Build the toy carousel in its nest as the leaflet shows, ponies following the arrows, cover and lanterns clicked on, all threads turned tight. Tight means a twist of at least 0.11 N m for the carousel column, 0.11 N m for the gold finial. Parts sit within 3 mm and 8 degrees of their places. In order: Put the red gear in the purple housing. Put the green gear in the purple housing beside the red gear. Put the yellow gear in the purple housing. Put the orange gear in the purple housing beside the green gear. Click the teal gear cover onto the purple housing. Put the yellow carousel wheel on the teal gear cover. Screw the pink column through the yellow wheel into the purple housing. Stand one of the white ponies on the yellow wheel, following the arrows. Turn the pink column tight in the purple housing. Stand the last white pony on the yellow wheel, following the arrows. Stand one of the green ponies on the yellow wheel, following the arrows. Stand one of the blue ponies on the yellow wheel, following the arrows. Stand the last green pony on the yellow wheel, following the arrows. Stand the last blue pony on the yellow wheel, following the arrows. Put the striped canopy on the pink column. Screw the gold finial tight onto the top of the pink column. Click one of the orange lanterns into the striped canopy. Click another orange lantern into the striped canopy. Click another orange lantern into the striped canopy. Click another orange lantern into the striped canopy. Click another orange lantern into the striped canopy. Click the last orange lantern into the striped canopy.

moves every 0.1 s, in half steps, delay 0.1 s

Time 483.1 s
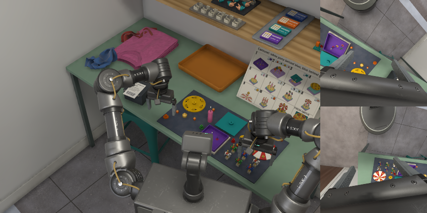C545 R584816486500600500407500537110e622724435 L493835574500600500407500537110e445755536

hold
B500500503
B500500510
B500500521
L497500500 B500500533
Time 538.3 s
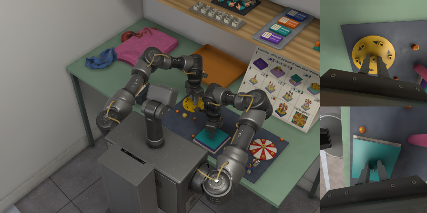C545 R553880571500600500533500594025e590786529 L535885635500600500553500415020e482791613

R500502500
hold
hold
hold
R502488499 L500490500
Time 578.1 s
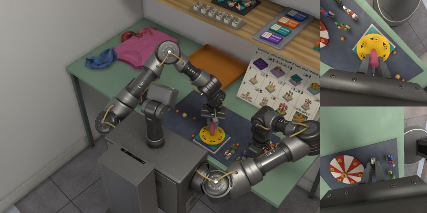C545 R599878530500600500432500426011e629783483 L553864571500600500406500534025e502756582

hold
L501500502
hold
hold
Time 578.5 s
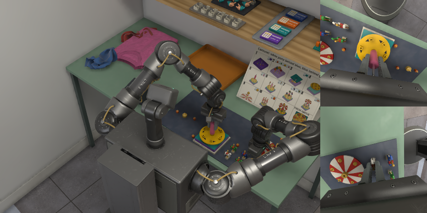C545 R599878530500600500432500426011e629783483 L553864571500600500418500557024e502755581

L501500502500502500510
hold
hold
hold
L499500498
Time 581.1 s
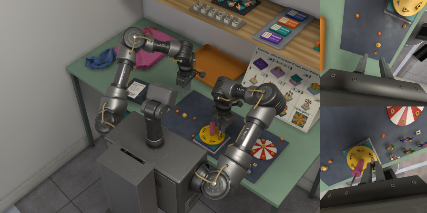C545 R562860562500600499558499419011e597766517 L523849618500600499441500419034e465758608

R498514501501478502500 L474512541500454500500
L484506525503472500500
L491502512503488500500
hold
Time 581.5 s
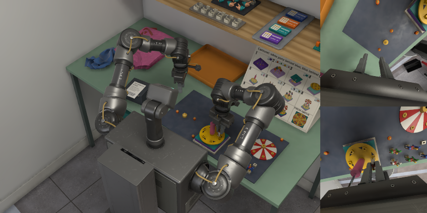C545 R561863563500600500574500432011e596767518 L517852628500600500473500404034e460763611

L500500500500500500500
hold
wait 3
R501508502
R502518503
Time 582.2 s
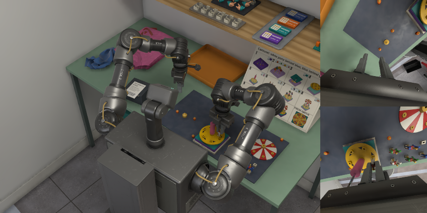C545 R561863563500600500574500432011e596767518 L517852628500600500474500403034e460763611

R501522502
R502518499
R502510499
hold
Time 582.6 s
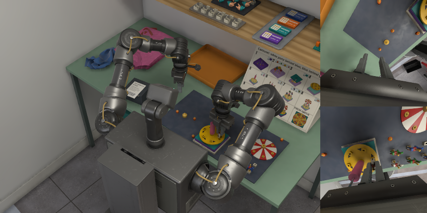C545 R562867563500600500574500432011e596770519 L517852628500600500474500403034e460763611

R500500500
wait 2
R500500500500500500510
R500500500500500500509
hold
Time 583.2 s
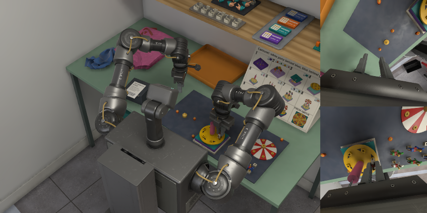C545 R562867564500600500573500432011e596770519 L517852628500600500474500403034e460763611

hold
hold
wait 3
R499488498e492482496
R500474497e494478492
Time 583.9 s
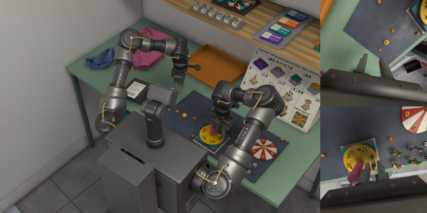C545 R562867563500600500573500432020e596770520 L517852628500600500474500403034e460763611

R501452492502498499500e497462480
R505438481500492500508
R513436459500468500500
R520452438500442500500
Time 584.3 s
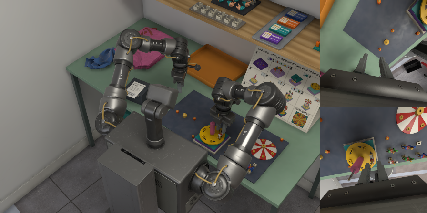C545 R562858561500600500576500435022e596764516 L517852628500600500474500403034e460763611

R525478422500412500500
R525502419500394500500
R521532430499382498500e532498467
R516556449499380498500e524518491
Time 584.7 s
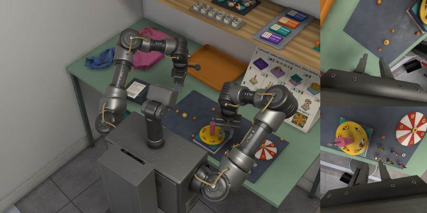C545 R567854547500600501599500489028e602757505 L517852628500600500474500403034e460763611

R508568471498384501500e514532512
R504566489498394501500e508534519
R500550497500416500500e502528519
R500532500500444500500
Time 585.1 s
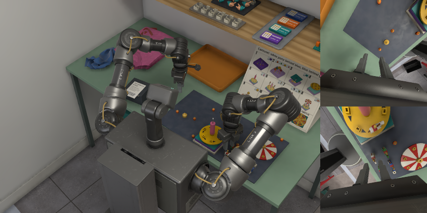C545 R569867542500600500580500560028e606762505 L517852628500600500474500403034e460763611

R499514498500472500500
hold
R500500500
hold
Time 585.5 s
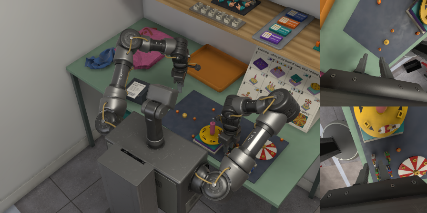C545 R568870542500600500567500574028e606765507 L517852628500600500474500403034e460763611

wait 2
R500508500
R500516500
R500530500
R498536501
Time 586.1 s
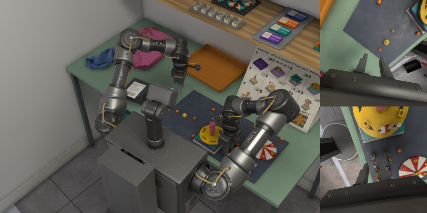C545 R569872542500600500568500574028e606766508 L517852628500600500474500403034e460763611

R498534501
R500522500
R500510500
hold
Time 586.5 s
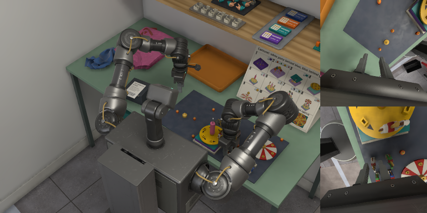C545 R568877542500600500568500574028e607771510 L517852628500600500474500403034e460763611

R500500500
R500500500500500500479
hold
hold
hold
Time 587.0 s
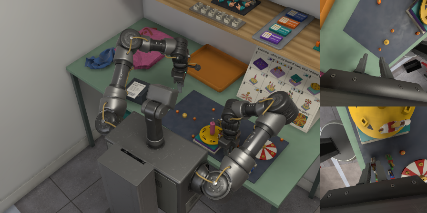C545 R568878542500600500568500574011e607771511 L517852628500600500474500403034e460763611

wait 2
R500488500500500500504
R498474501
R491450505500502500500
R477432513500506500500
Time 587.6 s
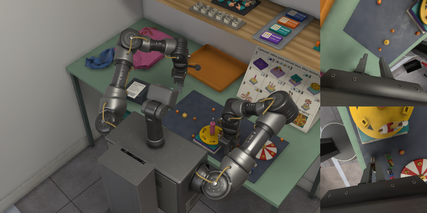C545 R568875542500600500568500574011e607769510 L517852628500600500474500403034e460763611

R448430531500520500500e451448513
R420442550500536500500e428460538
R395458564500560500500
R390470571500580500500
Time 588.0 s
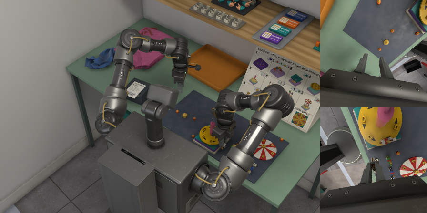C545 R560863547500600500576500565011e599760512 L517852628500600500474500403034e460763611

R405480577500600500500
R433486580500612500500
R475492588500616500500
R507498593500614500500
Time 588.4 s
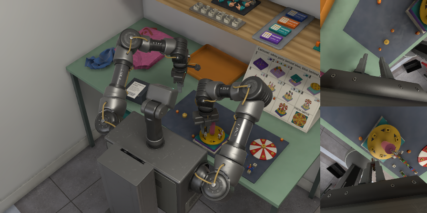C545 R541858562500600500600500508011e583762523 L517852628500600500474500403034e460763611

R523512578502596499500e480534526
R523522558502578499500
R515526532502554499500
R507522512502536499500
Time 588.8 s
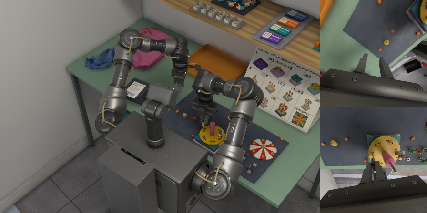C545 R544860577500600499583500445011e578769529 L517852628500600500474500403034e460763611

R504514502
R502506499500506500500
hold
hold
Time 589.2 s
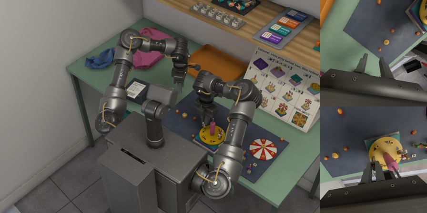C545 R545863579500600500573500432011e578772531 L517852628500600500474500403034e460763611

hold
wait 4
R500508500500498500500
R500516500500496500500
R498520501
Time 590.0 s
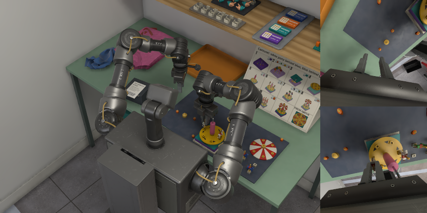C545 R545864579500600500574500432011e578773531 L517852628500600500474500403034e460763611

R498518501
R499512498
hold
hold
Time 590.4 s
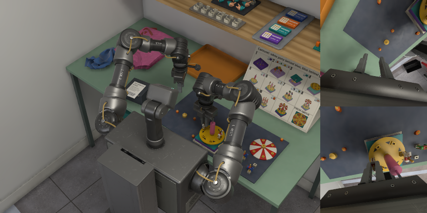C545 R544867579500600500574500433011e578775532 L517852628500600500474500403034e460763611

hold
R500500500500500500510
R500500500500500500509
hold
hold
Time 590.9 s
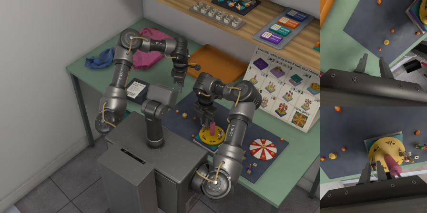C545 R544867579500600500574500433020e578775532 L517852628500600500474500403034e460763611

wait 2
R500490500
R500476500
R500454500
R502434499
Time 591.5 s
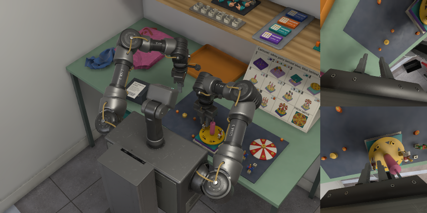C545 R544865579500600500574500433020e578774531 L517852628500600500474500403034e460763611

R505410496
R511398491500496500500
R522404480500488500500
R538424465500476500508e524438450
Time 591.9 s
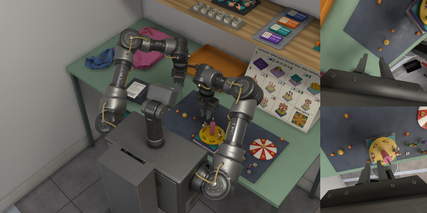C545 R545850578500600500575500434020e577764527 L517852628500600500474500403034e460763611

R558460447500458500500
R575494433500442500500
R586526425500424500500
R589546422498410501500
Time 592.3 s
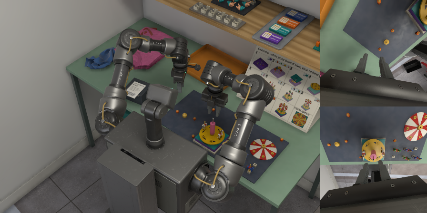C545 R555840569500600501589500454028e586755517 L517852628500600500474500403034e460763611

R583564427498400501500
R573574435500398500500e565522456
R554582450500400500500e547528476
R537582466500408500500
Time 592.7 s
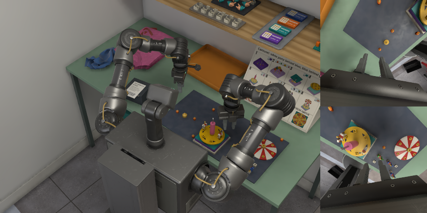C545 R571851555500600500599500517028e602757506 L517852628500600500474500403034e460763611

R521576481500422500500
R511562491500438500500
R503544498500456500500
R499526498500472500500
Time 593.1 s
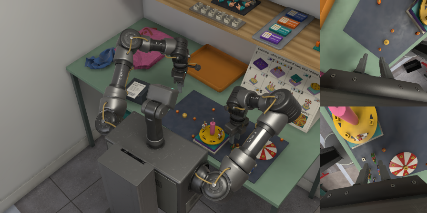C545 R577866551500600500576500565028e607764506 L517852628500600500474500403034e460763611

R497512500
hold
R500500500
hold
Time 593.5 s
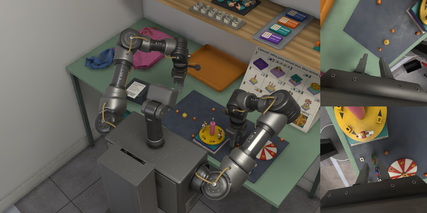C545 R577870550500600500568500574028e607766508 L517852628500600500474500403034e460763611

hold
R500508500
R498518501
R498530501
R498536501
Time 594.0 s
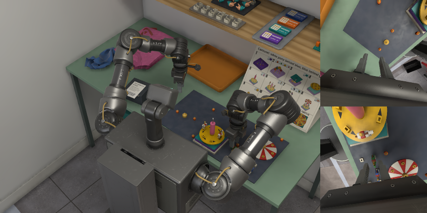C545 R576872551500600500568500574028e607768508 L517852628500600500474500403034e460763611

R500532500
R500524500
hold
hold
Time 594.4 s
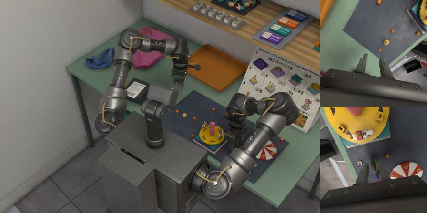C545 R576877551499600500568500574028e608772510 L517852628500600500474500403034e460763611

hold
R500500500500500500479
hold
hold
hold
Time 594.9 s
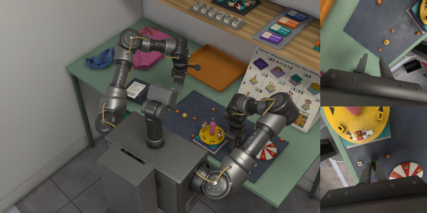C545 R576878551499600500568500574011e608772510 L517852628500600500474500403034e460763611

hold
hold
R499500498500500500504
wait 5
R501488502
R501476507500502500500
